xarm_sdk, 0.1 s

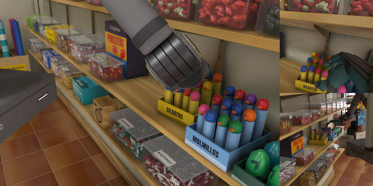R 519 145 822, -28 60 -75, 71 65 26, 45, tips 13 11 105, 18 69 105, 3 68 105. Camera 528 -385 1025, -18 90 -40, 98 21 2
arm.set_servo_cartesian([519.4, 145.5, 822.2, 160.9, -37.9, 144.4])
arm.set_gripper_position(479)
arm.move_thumb(12.7, 10.5, 104.6)
arm.move_index(17.9, 68.7, 105.5)
arm.move_middle(3.4, 68.4, 105.3)

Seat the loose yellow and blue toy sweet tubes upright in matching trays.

arm.set_servo_cartesian([482.2, 111.1, 824.1, 159.4, -39.3, 145.8])
arm.set_gripper_position(510)
arm.move_thumb(12.8, 8.4, 104.5)
arm.move_index(18.1, 70.0, 105.6)
arm.move_middle(3.4, 69.6, 105.2)
